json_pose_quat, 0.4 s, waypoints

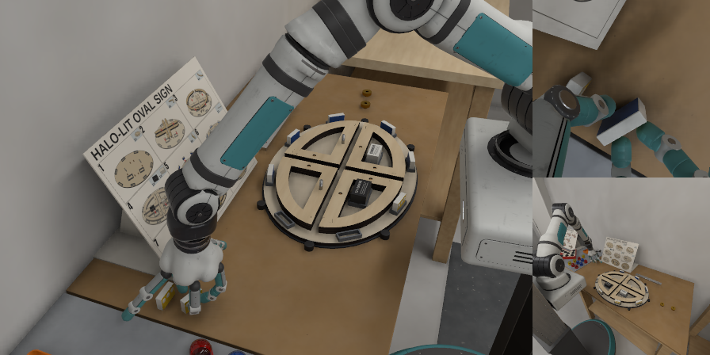R 601 257 30, 13 -7 -99, -89 44 -14, 27, tips 0 -22 146, 112 -36 129, 13 17 146, -13 18 146, -112 -36 129. Base. Camera 292 849 786, 22 -77 -60, -96 -27 -1
{"arm": {"position": [0.601, 0.257, 0.030], "rotation": [0.036, -0.527, 0.847, -0.061], "gripper": 0.027, "thumb": [0.000, -0.022, 0.146], "index": [0.112, -0.036, 0.129], "middle": [0.013, 0.017, 0.146], "ring": [-0.013, 0.018, 0.146], "little": [-0.112, -0.036, 0.129]}, "base": [0.000, 0.000, 0.000]}

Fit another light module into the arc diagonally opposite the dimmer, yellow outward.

{"arm": {"gripper": 0.010, "thumb": [0.000, -0.011, 0.147], "index": [0.113, -0.036, 0.129], "middle": [0.008, 0.011, 0.146], "ring": [-0.009, 0.012, 0.146]}}
